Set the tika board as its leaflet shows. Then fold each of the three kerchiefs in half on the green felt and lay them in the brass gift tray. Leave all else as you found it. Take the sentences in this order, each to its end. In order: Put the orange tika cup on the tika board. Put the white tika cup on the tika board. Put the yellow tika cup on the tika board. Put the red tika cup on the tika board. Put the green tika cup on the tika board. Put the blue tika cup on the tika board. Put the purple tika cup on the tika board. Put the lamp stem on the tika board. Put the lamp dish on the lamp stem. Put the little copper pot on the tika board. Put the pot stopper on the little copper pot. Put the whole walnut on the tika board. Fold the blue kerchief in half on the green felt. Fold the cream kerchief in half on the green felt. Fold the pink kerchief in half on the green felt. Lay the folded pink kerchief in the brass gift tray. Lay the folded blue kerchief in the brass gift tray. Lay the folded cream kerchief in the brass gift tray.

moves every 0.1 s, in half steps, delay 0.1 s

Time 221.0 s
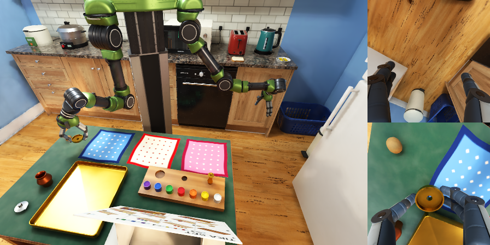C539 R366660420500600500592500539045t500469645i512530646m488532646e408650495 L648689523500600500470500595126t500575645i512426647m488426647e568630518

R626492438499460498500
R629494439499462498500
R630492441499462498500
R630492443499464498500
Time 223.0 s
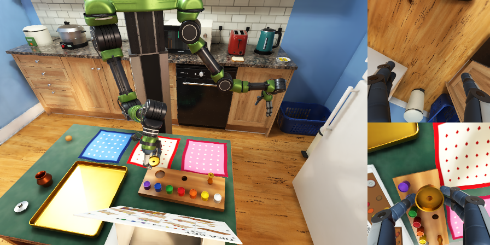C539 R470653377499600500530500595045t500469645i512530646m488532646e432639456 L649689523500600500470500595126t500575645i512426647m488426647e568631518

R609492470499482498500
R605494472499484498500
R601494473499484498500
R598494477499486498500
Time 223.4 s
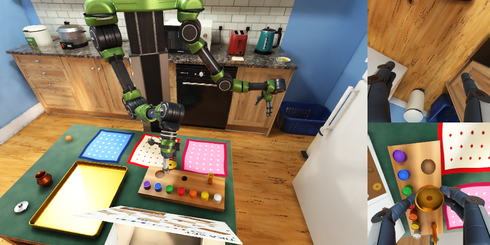C539 R485653372499600500522500598045t500469645i512530646m488532646e441632449 L649689523500600500470500595126t500575645i512426647m488426647e568631518

R593494476499488498500
R585496481499490498500
R571496484499492498500
R553496489499492498500
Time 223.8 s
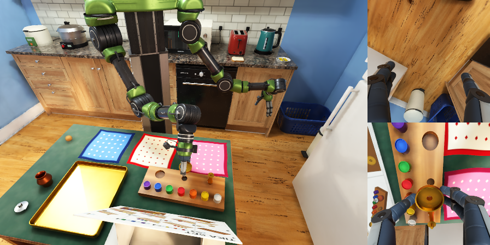C539 R503652367500600501514499599045t500469645i512530646m488532646e450625445 L649689523500600500470500595126t500575645i512426647m488426647e568631518

R538496492
R522496496
hold
hold
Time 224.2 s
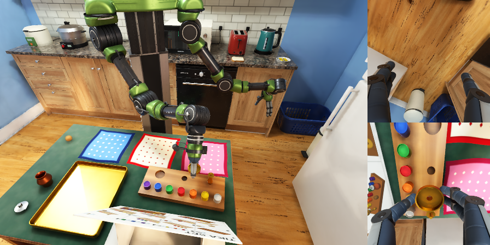C539 R511652366500600501510499599045t500469645i512530646m488532646e454620443 L649689523500600500470500595126t500575645i512426647m488426647e568631518

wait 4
R496496501
hold
hold
hold
R506498500
R515498499
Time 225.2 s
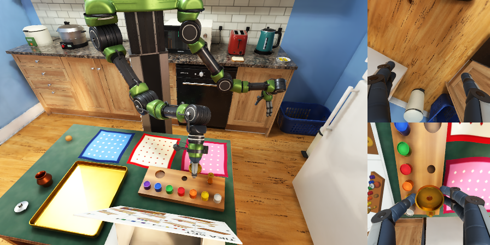C539 R512652366500600500510500599045t500469645i512530646m488532646e455620442 L649689523500600500470500595126t500575645i512426647m488426647e568631518

R529498498
R539496496499500498500
R547496495
R549498495
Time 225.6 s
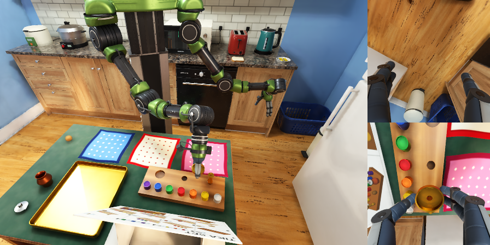C539 R516652365500600500510500599045t500469645i512530646m488532646e457617442 L649689523500600500470500595126t500575645i512426647m488426647e568631518

R547498495
R543498495
R535498498
R526500497
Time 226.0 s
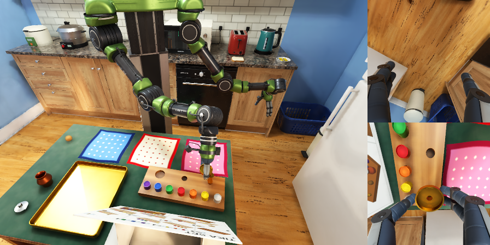C539 R523652364501600500510499599045t500469645i512530646m488532646e462611440 L649689523500600500470500595126t500575645i512426647m488426647e568631518

R519502499
R513502500
R508502499
R504502500499500498500
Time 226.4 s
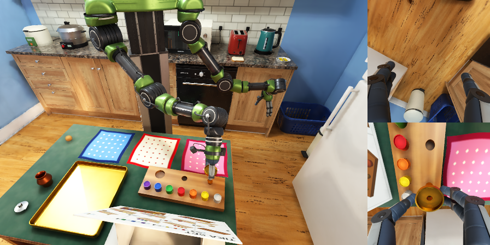C539 R528653363501600500510500599045t500469645i512530646m488532646e465607439 L649689523500600500470500595126t500575645i512426647m488426647e568631518

R501500502
hold
hold
R499500503
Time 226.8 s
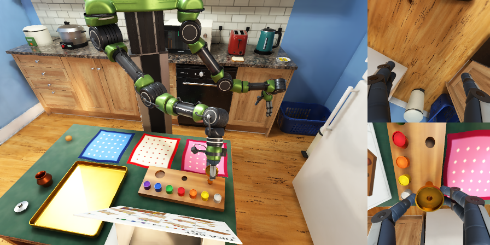C539 R529653363501600500510500599045t500469645i512530646m488532646e465606439 L649689523500600500470500595126t500575645i512426647m488426647e568631518

hold
R501502502
R498502501
Ri500490498m500487498
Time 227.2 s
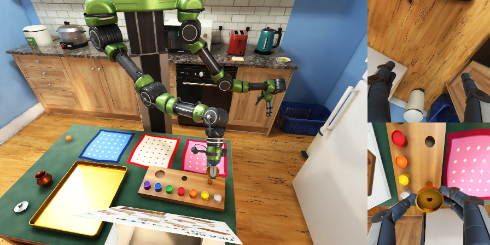C539 R529654363501600500510500599044t500469645i512528646m488532646e465606439 L649689523500600500470500595126t500575645i512426647m488426647e568631518

hold
hold
R496498501501500497500
R494496502502500495500
